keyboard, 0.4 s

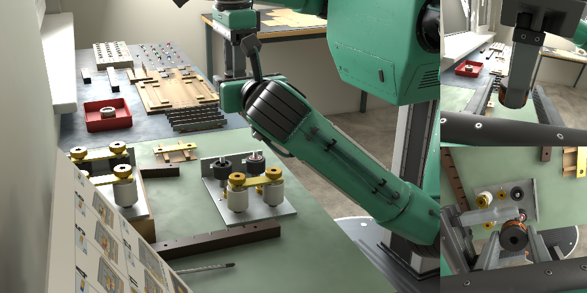R 20 261 877, 1 100 0, -28 1 96, 39. L 20 271 878, -27 5 96, 96 -1 27, 58. Base. Camera 504, -1 42 91, 100 3 0

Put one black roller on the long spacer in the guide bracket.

R> x10 L> d13 s47
